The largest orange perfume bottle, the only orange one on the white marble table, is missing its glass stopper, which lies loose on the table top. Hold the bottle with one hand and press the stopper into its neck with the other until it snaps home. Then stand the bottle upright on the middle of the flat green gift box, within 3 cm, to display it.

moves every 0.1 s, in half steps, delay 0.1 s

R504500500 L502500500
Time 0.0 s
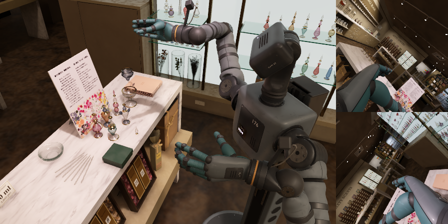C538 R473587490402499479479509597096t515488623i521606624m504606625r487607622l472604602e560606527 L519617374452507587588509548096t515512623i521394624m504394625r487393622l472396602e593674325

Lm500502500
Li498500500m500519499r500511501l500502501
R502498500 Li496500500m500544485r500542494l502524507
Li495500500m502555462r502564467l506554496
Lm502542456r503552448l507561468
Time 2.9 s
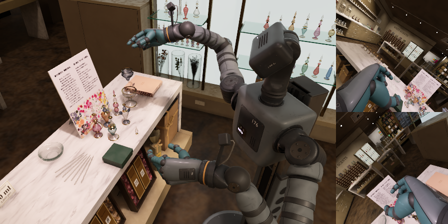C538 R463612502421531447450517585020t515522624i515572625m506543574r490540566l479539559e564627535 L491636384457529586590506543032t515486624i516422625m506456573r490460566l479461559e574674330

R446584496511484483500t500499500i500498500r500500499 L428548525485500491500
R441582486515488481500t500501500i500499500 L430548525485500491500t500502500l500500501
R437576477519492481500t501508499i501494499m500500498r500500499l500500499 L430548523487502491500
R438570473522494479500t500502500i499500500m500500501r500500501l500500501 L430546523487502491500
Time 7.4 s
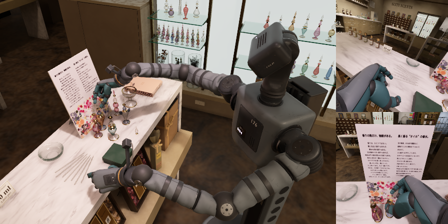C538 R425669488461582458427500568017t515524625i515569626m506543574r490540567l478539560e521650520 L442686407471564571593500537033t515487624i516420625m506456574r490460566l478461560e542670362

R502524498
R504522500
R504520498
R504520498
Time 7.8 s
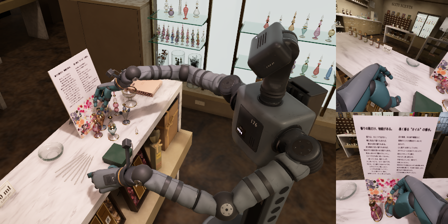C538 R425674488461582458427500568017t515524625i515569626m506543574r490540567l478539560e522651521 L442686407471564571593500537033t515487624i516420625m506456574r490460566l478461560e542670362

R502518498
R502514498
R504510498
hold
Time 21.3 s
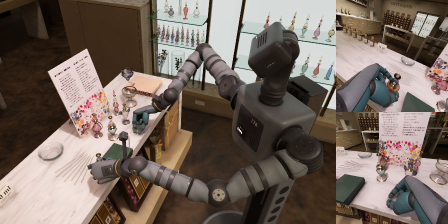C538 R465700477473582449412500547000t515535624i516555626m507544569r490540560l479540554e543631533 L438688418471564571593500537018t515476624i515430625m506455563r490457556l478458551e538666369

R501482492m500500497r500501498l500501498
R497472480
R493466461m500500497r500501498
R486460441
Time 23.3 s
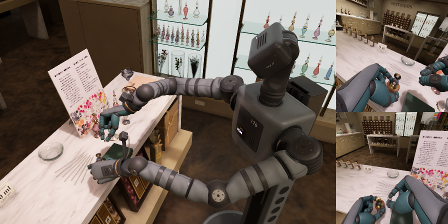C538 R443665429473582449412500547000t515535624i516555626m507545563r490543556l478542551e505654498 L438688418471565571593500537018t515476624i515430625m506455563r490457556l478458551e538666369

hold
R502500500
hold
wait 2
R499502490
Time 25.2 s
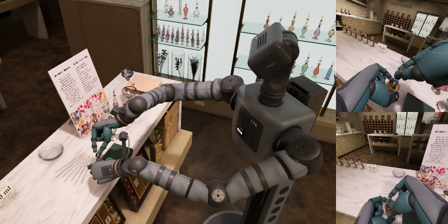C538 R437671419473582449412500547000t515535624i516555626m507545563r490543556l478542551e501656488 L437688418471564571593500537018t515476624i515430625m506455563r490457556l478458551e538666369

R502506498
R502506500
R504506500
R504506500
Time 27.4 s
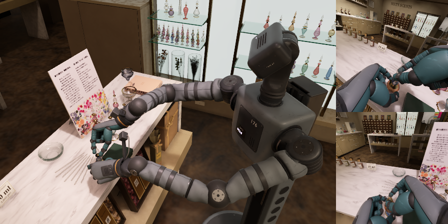C538 R437673419474582449412500547007t516530624i516560626m507545564r490542556l478541551e502657489 L437688418471564571593500537018t515475624i515430625m506455563r490457556l478458551e538666369

Rt499498500m500497506r500499504l501499504
R504498500m499498506l501498504
R508494507m499500505r501498503l501500504
R511488515m500500502r501498503
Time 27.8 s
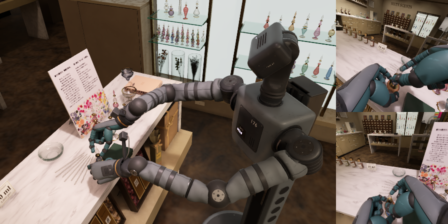C538 R437673419474582449412500547012t515527624i515567625m506543571r490541561l479539556e502657489 L437688418471564571593500537018t515475624i515430625m506455563r490457556l478458551e538666369

R510484525500502500500m500501502r500499503
R506480532i500499500l500500501
R493474542500504500500r500501501
R478470551500508500500m500500501r500501501 L506496500
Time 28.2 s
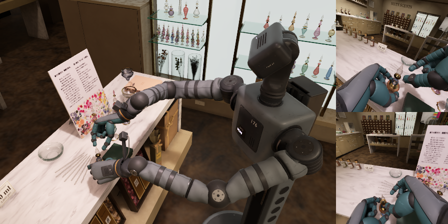C538 R437668427473582450413501548013t515527624i515567625m506544574r490539564l479539559e503655494 L437688418471564571593500537018t515475624i515430625m506455563r490457556l478458551e538666369

R467466562500512500500r500501501 L506486500e494486498
R465462566500512500500r500501501 L508470505e493474491
R469464562500510502500 L513452515e491464485
R474470552502508502500 L524442530502502500500e489460485
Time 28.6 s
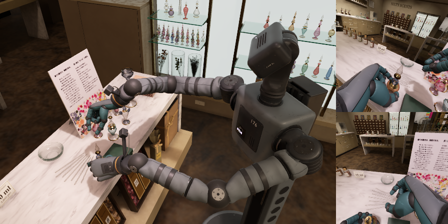C538 R430662439469582452416501555013t515527624i515567625m506543574r490540565l479539559e504651497 L438684419471564571593500537018t515475624i515430625m506455563r490457556l478458551e537663368

R483478537502508500500 L535450549e491460489
R490484523 L542468563e490458497
R497494512 L542488563e490466505
L536504555e491478511
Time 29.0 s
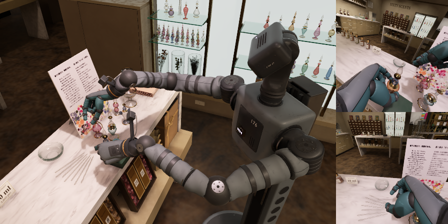C538 R426658447467582454419500558013t515527624i515567625m506543574r490540566l479539559e504649499 L445675432471564571593500537018t515475624i515430625m506455563r490457556l478458551e535653364

L527512540e493482512
L520514526e495488510
L515514513e497498508
L510512507
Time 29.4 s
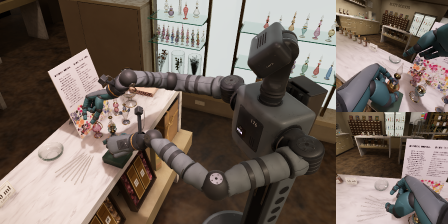C538 R426658447467582454419500558013t515527624i515567625m506543574r490540566l479539559e504649499 L449678439471564571593500537018t515475624i515430625m506455563r490457556l478458551e534651365

L508512505
L506510500
hold
hold
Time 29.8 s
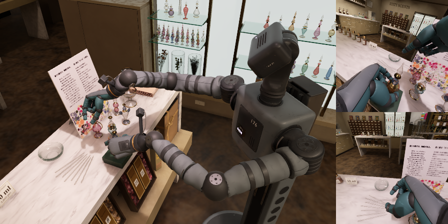C538 R426658447467582454419500558013t515527624i515567625m506543574r490540566l479539559e504649499 L450681440471564571593500537018t515475624i515430625m506455563r490457556l478458551e534652366

L504500498
hold
Lt501489498i501512498
Lt500496499i500504499
Lt500501500i500499500
Lt500501500i500499500
Lt500502500i500498500
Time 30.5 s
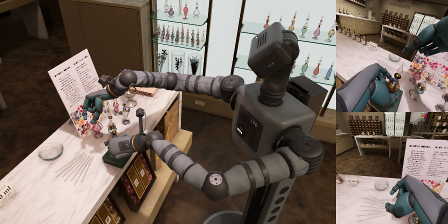C538 R426658447467582454419500558013t515527624i515567625m506543574r490540566l479539559e504649499 L450681440472564571593500537020t516476624i515429625m506455563r490457556l478458551e534652366

Lt500502500i500498500
Lt499507500i500494500m500500502r500501501l500501501
Lt500509500i500492500m500501506r501503503l501503503
Lt500508500r500502506l501503504
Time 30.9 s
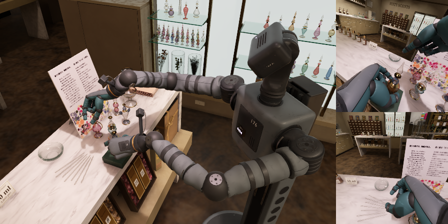C538 R426658447467582454419500558013t515527624i515567625m506543574r490540566l479539559e504649499 L450681440472564571593500537024t515479624i515425625m506455563r490458556l478458551e534652366

Lm500500506r500501504l501501505
Lm500500506r500500503l500500504
Lr500500502
L504498496r500500502l500500502
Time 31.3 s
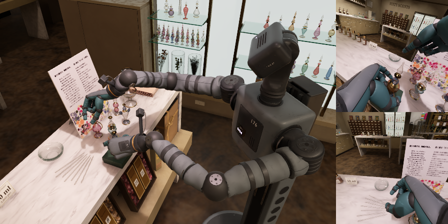C538 R426658447467582454419500558013t515527624i515567625m506543574r490540566l479539559e504649499 L450681440472564571593500537034t515487624i515419625m506456571r490460561l478460556e535652366

L509494487m500500501r500500502
L514488475m500500501r500500502l501500502
L517480465r500500502
L521474455r500500502
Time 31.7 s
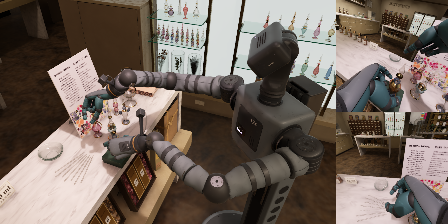C538 R426658447467582454419500558013t515527624i515567625m506543574r490540566l479539559e504649499 L451680437471564571593500537035t515487624i515419625m506456574r490460564l478461558e535652363

L524466452
L522460451
L519464461e512474467
L514476473
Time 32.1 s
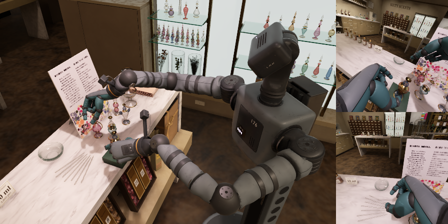C538 R426658447467582454419500558013t515527624i515567625m506543574r490540566l479539559e504649499 L455673427471564571593500537035t515487624i515419625m506456574r490460566l479461559e539649353

L509488487
hold
hold
hold
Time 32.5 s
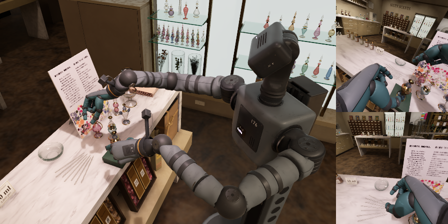C538 R426658447467582454419500558013t515527624i515566625m506543574r490540566l479539559e504649499 L456670424472564571593500537035t515487624i515419625m506456574r490460566l479461559e540646350

hold
L504500498
hold
hold
L502500498
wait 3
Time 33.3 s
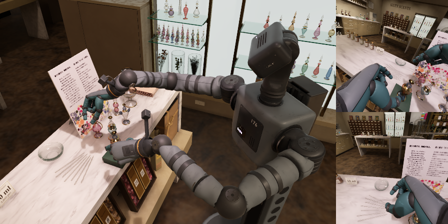C538 R426658447467582454419500558013t515527624i515566625m506543574r490540566l479539559e504649499 L456670423472564571593500537035t515487624i515419625m506456574r490460566l479461559e540646350

hold
hold
hold
hold
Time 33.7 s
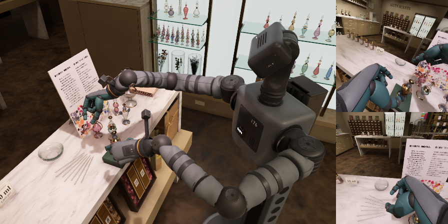C538 R426658447467582454419500558013t515527624i515567625m506543574r490540566l479539559e504649499 L456670423472564571593500537035t515487624i515419625m506456574r490460566l479461559e540646350

hold
hold
hold
hold
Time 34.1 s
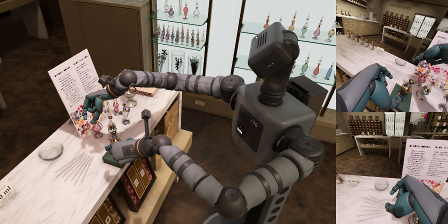C538 R426658447467582454419500558013t515527624i515567625m506543574r490540566l479539559e504649499 L456670423472564571593500537035t515487624i515419625m506456574r490460566l479461559e540646350

done
